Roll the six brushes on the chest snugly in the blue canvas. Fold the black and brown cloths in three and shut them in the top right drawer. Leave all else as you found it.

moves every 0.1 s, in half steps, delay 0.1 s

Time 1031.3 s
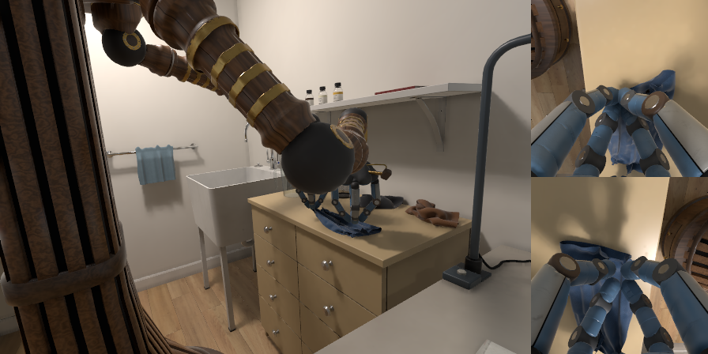C510 R564570445500600500403500526019t500479678i518500679m501518678r486501679e519512352 L539570488500600500526500597000t500508681i510498681m498491683r486498681e470456554

R494504498t500487500i516500500m500516500r480500500 L498500499
R494504498t500491501m500511501 L498502499
R492506500i506500501r493499501 L498504499
R490508499 L499506498
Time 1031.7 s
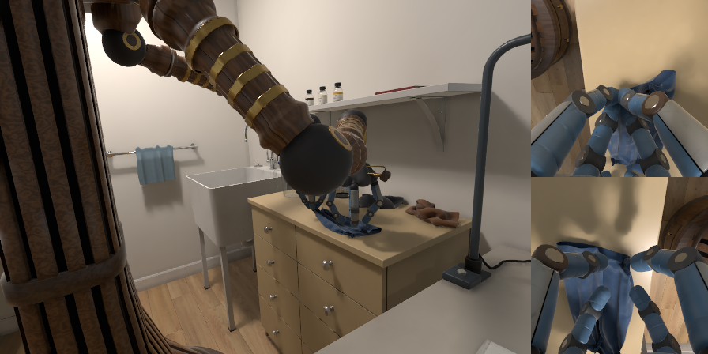C510 R562572445500600500403500526047t500467679i533500679m501533679r467500679e518512351 L539571488500600500526500597000t500508681i510498681m498491683r486498681e470457554

R490510499 L497506497
R492510498t500501500i499500500m499500500r501500500 L497504497
R494512498 L498504499
R494512498 L498506499
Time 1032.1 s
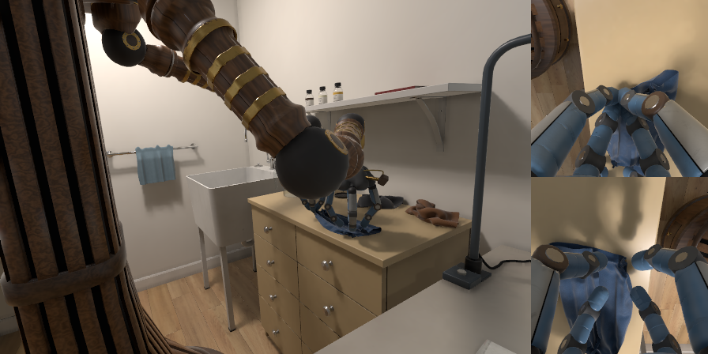C510 R561575444500600500403500526046t500467679i533500679m500533679r467500679e516513351 L539572488500600500526500597000t500508681i510498681m498491683r486498681e471458553

R494512498 L499506498
R494512498 L497506497
R494512500 L497504497
R496512501 L499504498
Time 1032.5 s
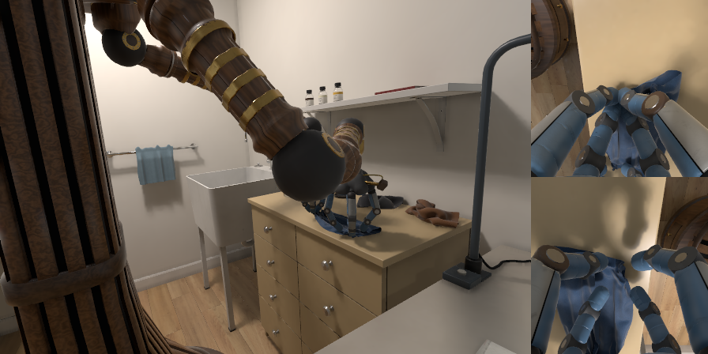C510 R561578444500600500403500526046t500467679i533500679m500533679r467500679e515514351 L539574487500600500526500597000t500508681i510498681m498491683r486498681e471459553

R496512501 L501504498
R496512501 L498506499
R498510501 L498504499
R498508499 L498504499e504500495
